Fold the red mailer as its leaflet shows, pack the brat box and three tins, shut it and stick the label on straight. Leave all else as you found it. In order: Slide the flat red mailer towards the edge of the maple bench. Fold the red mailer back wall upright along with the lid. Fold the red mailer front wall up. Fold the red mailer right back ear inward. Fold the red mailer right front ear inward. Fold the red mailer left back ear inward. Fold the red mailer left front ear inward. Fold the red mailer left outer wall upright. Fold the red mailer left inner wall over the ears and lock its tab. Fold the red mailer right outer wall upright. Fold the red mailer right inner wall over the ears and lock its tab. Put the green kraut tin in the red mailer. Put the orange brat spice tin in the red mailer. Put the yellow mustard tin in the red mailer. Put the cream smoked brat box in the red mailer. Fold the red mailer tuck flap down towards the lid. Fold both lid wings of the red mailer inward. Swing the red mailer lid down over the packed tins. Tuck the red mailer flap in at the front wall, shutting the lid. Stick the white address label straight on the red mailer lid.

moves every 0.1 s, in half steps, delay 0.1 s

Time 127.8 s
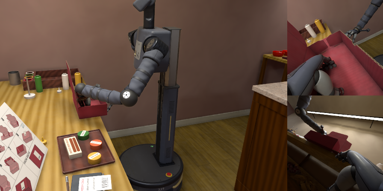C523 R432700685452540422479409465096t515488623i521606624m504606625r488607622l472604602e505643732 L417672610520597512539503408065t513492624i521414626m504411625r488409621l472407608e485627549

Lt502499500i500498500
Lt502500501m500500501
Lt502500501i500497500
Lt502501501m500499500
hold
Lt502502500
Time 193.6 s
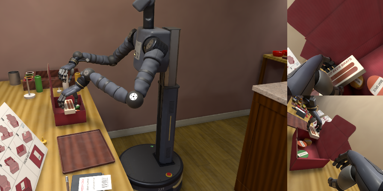C523 R371639652487593465468463413036t515521624i521572626m504573626r487573621l473575609e440622740 L395648570489599495593512536054t515489624i521421625m504421625r487420622l473424609e491626544

L453500600
L456500595500502500500
L465498579500502500500
L475498557
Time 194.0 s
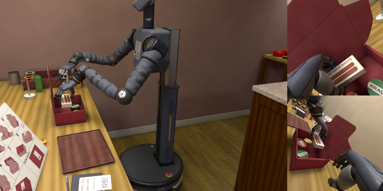C523 R371639652487593465468463413036t515521624i521572626m504573626r487573621l473575609e440622740 L385648592489599496593512534054t515489624i521421625m504421625r487420622l473424609e477628559

L488498529
hold
hold
hold
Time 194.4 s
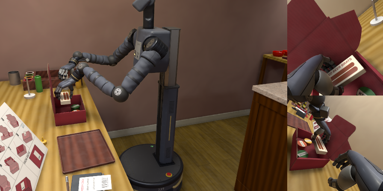C523 R371639652487593465468462413036t515521624i521572626m504573626r487573621l473575609e441622740 L381648600489599495594512533054t515489624i521421625m504421625r487420622l473424609e473628565

L500524500
L500552500e514510498
L500578500
L501590499
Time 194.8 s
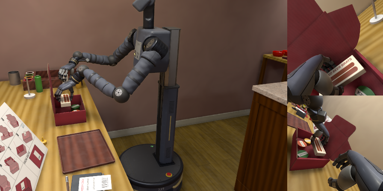C523 R371639652487593465468462413036t515521624i521572626m504573626r487573621l473575609e441622740 L381654600489599496594512533054t515489624i521421625m504421625r487420622l473424609e474629565

L503578500
L501552501t500489499i499505500m500503500r501502500
L500524500t500496500i500502500m500501500r500501500
Lt500501500i500499500m500499500r500499500l500499500
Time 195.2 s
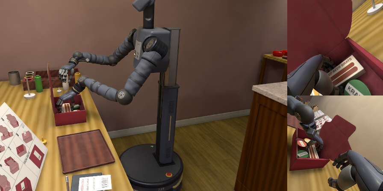C523 R371639652487593465468463413036t515521624i521572626m504573626r487573621l473575609e441622740 L381670600489599496594512533054t515489624i521421625m504421625r488420622l473424609e478633567

L500498500t500502500i500498500m500498500r500498500l500497500
Lt500503500i500497500m500497500r500496500l500496500
Lt500504500i500496500m500496500r500495500l500495500
Lt500504500i500494500m500494500r500493500l501490500
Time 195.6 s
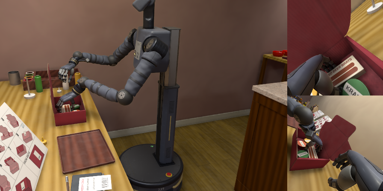C523 R371639652487593465468462413036t515521624i521572626m504573626r487573621l473575609e441622740 L381671600489599496594512533060t515493624i521418625m504418625r488417622l473421609e478633567

Lt500502500
Ll500495500
Lt500499500
Ll499498500
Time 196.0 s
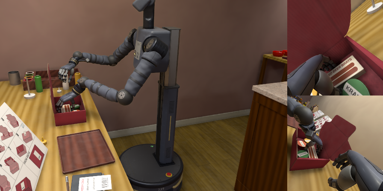C523 R371639652487593465468462413036t515521624i521572626m504573626r487573621l473575609e441622740 L381671600489599496594512533068t515495624i521412625m504413625r488411622l473411609e478633567

hold
hold
L501476499
L501450499
L500422500e480480486
